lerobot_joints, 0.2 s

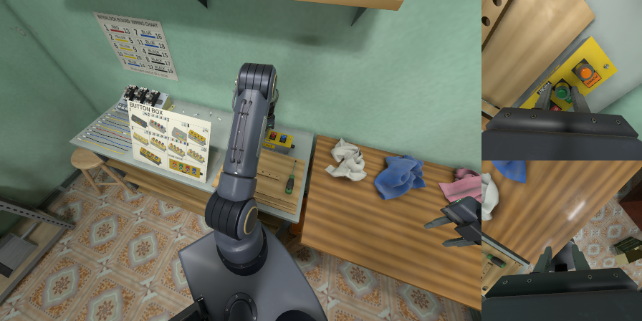R joints -6 37 18 79 -30 75 35, 523 -117 1037, 0 0 -100, -8 -100 0, 39. L joints 32 42 -17 74 -4 51 128, 436 561 858, 0 0 -100, 18 98 0, 38. Torso joints 530. Base. Head 60 55. Camera 9 64 1532, 29 49 -82, 86 -50 0
{"right_j1.pos": -5.7, "right_j2.pos": 37.0, "right_j3.pos": 17.6, "right_j4.pos": 79.1, "right_j5.pos": -30.2, "right_j6.pos": 74.9, "right_j7.pos": 35.5, "right_grip.pos": 36, "left_j1.pos": 31.9, "left_j2.pos": 41.6, "left_j3.pos": -16.9, "left_j4.pos": 74.3, "left_j5.pos": -4.4, "left_j6.pos": 51.4, "left_j7.pos": 128.4, "left_grip.pos": 34, "t1.pos": 529.5, "forward.pos": 0.0, "left.pos": 0.0, "turn_left.pos": 0.0, "pan.pos": 59.7, "tilt.pos": 55.2}

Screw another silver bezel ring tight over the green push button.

{"right_j1.pos": -5.8, "right_j2.pos": 37.0, "right_j3.pos": 17.6, "right_j4.pos": 79.1, "right_j5.pos": -30.2, "right_j6.pos": 75.0, "right_j7.pos": 35.5, "right_grip.pos": 36, "left_j1.pos": 28.2, "left_j2.pos": 42.1, "left_j3.pos": -23.2, "left_j4.pos": 74.7, "left_j5.pos": 1.0, "left_j6.pos": 51.0, "left_j7.pos": 155.7, "left_grip.pos": 34, "t1.pos": 528.7, "forward.pos": -0.1, "left.pos": 0.0, "turn_left.pos": 0.0, "pan.pos": 59.7, "tilt.pos": 55.2}
